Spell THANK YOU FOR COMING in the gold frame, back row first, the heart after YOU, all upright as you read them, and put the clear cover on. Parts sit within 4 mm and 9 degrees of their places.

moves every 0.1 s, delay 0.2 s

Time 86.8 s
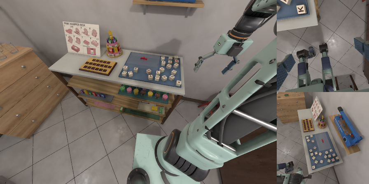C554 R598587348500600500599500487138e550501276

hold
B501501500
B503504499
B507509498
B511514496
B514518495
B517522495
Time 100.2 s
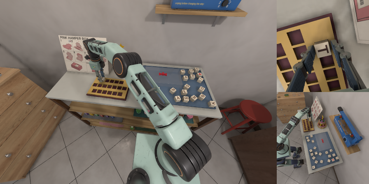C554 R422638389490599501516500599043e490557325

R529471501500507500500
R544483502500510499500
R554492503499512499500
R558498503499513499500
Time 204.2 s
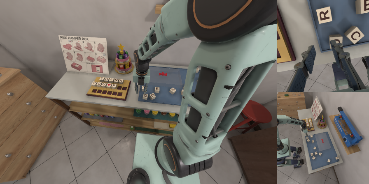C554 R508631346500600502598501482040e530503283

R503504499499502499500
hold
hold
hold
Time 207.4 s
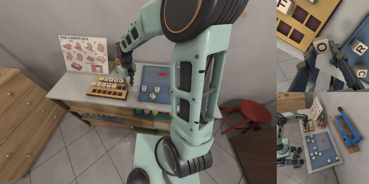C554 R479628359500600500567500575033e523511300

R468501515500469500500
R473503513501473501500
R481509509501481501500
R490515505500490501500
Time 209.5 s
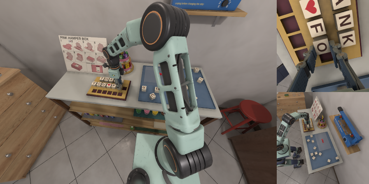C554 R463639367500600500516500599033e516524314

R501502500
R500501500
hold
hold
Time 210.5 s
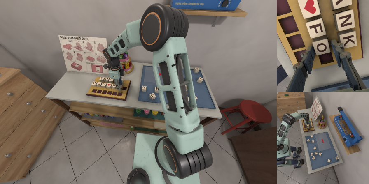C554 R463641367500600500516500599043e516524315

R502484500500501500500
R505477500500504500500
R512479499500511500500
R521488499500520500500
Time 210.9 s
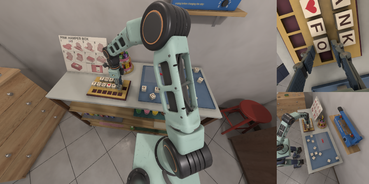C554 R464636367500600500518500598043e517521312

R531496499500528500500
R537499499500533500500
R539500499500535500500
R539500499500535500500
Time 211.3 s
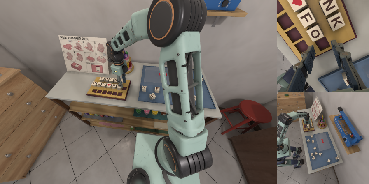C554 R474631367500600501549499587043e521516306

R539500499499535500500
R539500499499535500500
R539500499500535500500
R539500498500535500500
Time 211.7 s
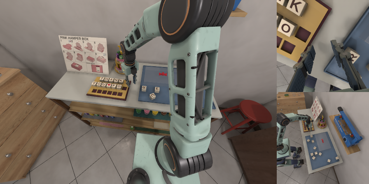C554 R491631367500600500586500550043e526512301

R536501498500532499500
R531501499500528499500
R522503499500520500500
R514506499500512500500
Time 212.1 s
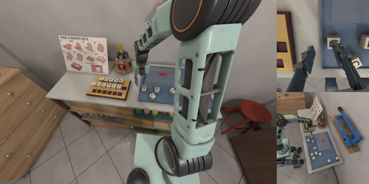C554 R507631366500600500600500502043e529509298

R506506500500505499500
hold
R500501500
hold
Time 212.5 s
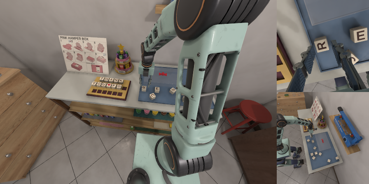C554 R512633366500600500599500486043e529509298

hold
R497505500
R496510500
R497514500
R499514500
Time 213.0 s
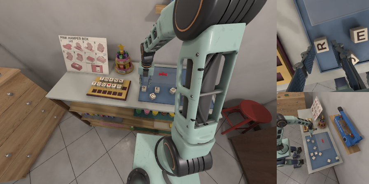C554 R512634366500600500599500486043e529510299

R500513499
R500510500
R500506500
R500502500500500501485
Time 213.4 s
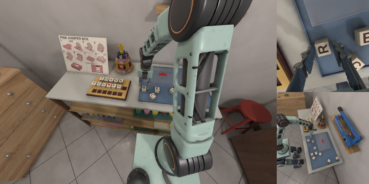C554 R511641366500600500599500486043e528512303

R500501500
R500500500500500500500
hold
hold
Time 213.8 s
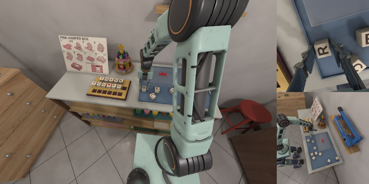C554 R511642366500600500599500486033e528512303

hold
R500499500500500500494
R500495500
R500488500
R499476501500501500500
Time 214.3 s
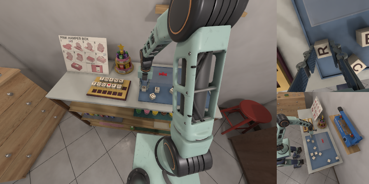C554 R511641366500600500599500486033e528512302

R497469500500503500500
R491475500500510500500
R484486501500518500500
R477495501499527500500
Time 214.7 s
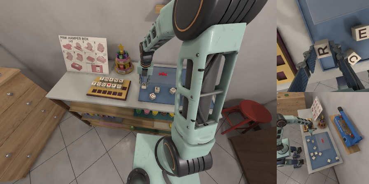C554 R510631366500600501598500482033e529509298

R471499500499533500500
R468500501500536500500
R468500501501537500500
R468500501501537500500
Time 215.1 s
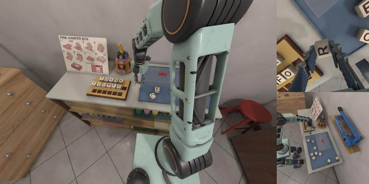C554 R500629366500600499582500443033e524509297

R468500501501537501500
R468500501500537501500
R469500501500537500500
R470501501500534500500
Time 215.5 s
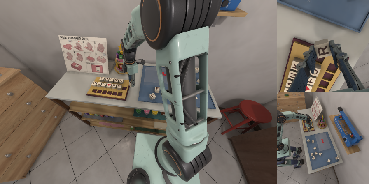C554 R484629366500600500533500406033e513512297

R473502500500531500500
R481508500500522500500
R489514501501513501500
R495515501501506501500
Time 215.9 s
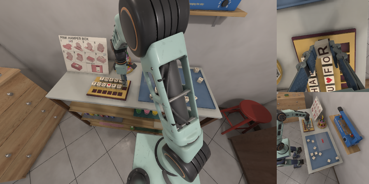C554 R473630366500600500490500401033e504516298

R499511500
R500506499
hold
hold
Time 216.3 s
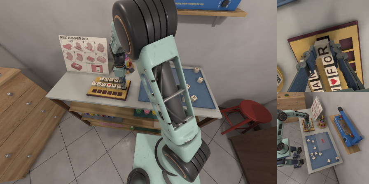C554 R471635366500600501484500401033e503517299

hold
R500501500
R501503499
R501505498
R500505499
R500505499
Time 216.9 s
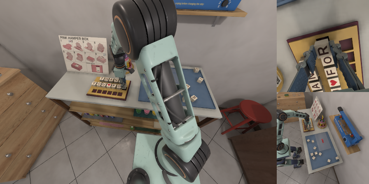C554 R471636366500600501484500401033e503518299

R500505500
R500505500
R500505500
R500505500
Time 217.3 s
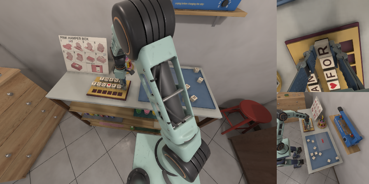C554 R472638366500600501484500401033e502518300

R500505500
R500505500
hold
hold
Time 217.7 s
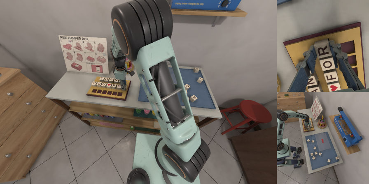C554 R472641366500600501484501401033e501519301

R500501500499500500510
hold
hold
hold
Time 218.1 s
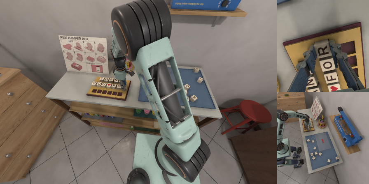C554 R471641366500600500484500401033e501520301

hold
R500500500
R500499500
R500495500
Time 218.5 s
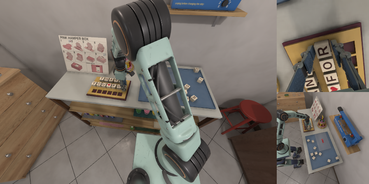C554 R472641366500600500484500401043e501520301

R501488500
R505477502501499499500
R511467504500497499500
R526470508500492498500
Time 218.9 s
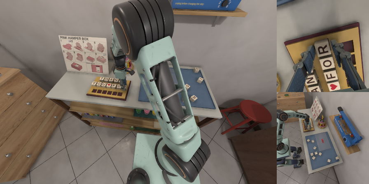C554 R473636366500600500485500401043e503517299

R541481513500488497500
R552492517499486497500
R557497519499484497500
R559500519500483496500
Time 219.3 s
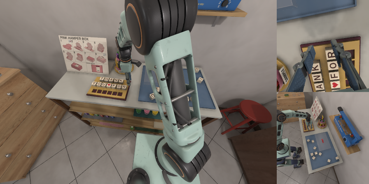C554 R488626371503600501501500400043e511514299

R559500518501483496500
R559500518501483496500
R559500519501483496500
R559500520501482496500
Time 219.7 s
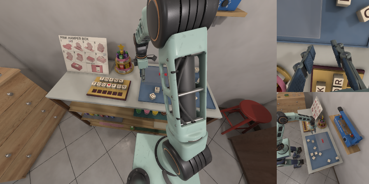C554 R511626379507600502523500403043e517513301

R558500519501483496500
R559501519502483496500
R559501519502482497500
R558500519503483497500
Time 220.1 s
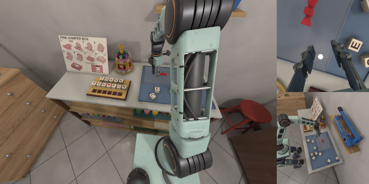C554 R540627388512599507550500414043e529515307

R558499519503483497500
R559500519503483497500
R558500519503483497500
R558500519503483497500
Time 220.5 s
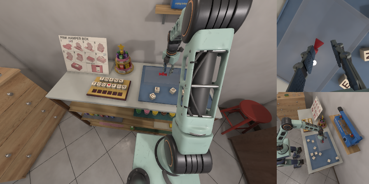C554 R565627397513598514571500429043e541517311

R559499519503483497500
R558500519503483498500
R557500519504483498500
R558500519504483498500
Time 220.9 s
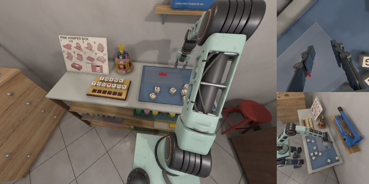C554 R588626404513597520585500447043e551521314

R559500519504483498500
R559501519504482499500
R557502519505483499500
R553508517504485499500
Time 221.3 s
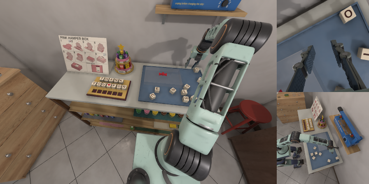C554 R616627413507596528597500474043e574535318

R545516515504487499500
R530517511503491499500
R515512506502496499500
R505505503
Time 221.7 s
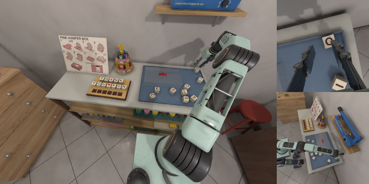C554 R635632419502594533600501493043e587555322

hold
hold
hold
hold
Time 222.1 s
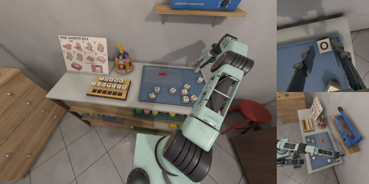C554 R636634420502594534600500494043e588557322

R500500500500499500500
R500499501
hold
hold
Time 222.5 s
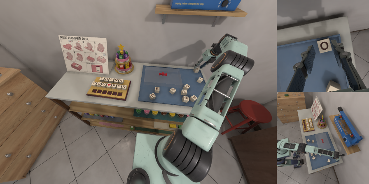C554 R636633420502594534600500495043e588557322

hold
R501502502
R502504504
R502508503
R501510501
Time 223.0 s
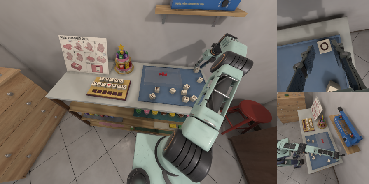C554 R637634421502594534600500495043e589560323

R501511501
R500512500
R500511500
R500507500
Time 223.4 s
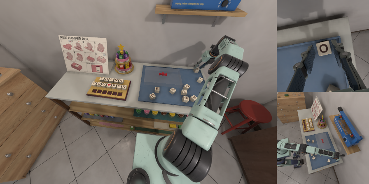C554 R637637422502594534600500495043e589562324

R500504500
R500502500500500500485
hold
hold
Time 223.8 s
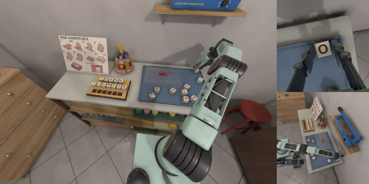C554 R637641421502594534600500495043e589563324

hold
R500499500
R500494500500500500494
R500487500
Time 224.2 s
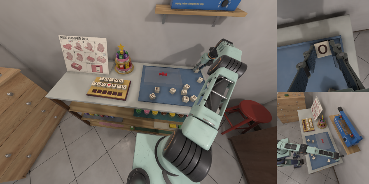C554 R637641421502594534600500495033e589563324

R498474500
R494464499
R482463494
R469469490
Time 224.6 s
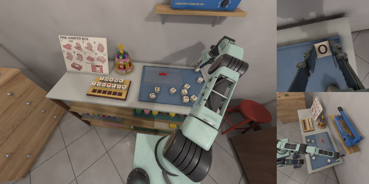C554 R636633421502594534600500495033e588558323

R455481487
R445493484499501500500
R440499482
R440500481499501501500
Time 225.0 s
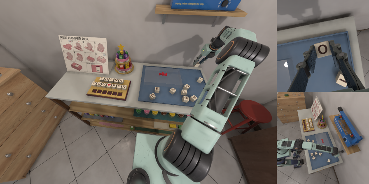C554 R621622417502594535600500494033e578535316

R440501481
R440501482
R440500482
R441500483499501500500
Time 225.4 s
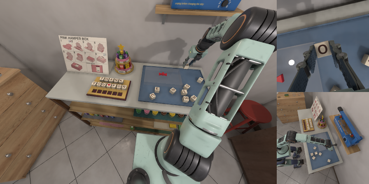C554 R595622409503594535600500493033e564520308

R441501483
R440501482
R440500482500501501500
R439499482
